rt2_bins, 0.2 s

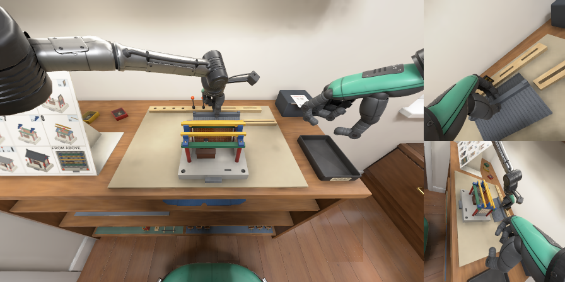R 417 -236 187, 0 1 -100, 64 77 1, 17, tips 17 25 107, 17 70 108, 6 44 74, -10 40 66, -21 39 59. L 651 -19 64, -1 1 -100, -100 -1 1, 7, tips 15 -36 124, 24 -58 125, 7 -58 125, -10 -41 61, -21 -40 56. Base. Head 0 33. Camera 196 0 390, 68 0 -73, 0 -100 0

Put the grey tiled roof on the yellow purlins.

0 128 128 128 128 128 128 210 128 128 128 128 128 128 128 128 128 128 128 128 128 128 128 128 128 128 128 128 128 255 128 128 128 128 129 127 128 128 128 128 128 127 128 128 127 128 128 128 128 128
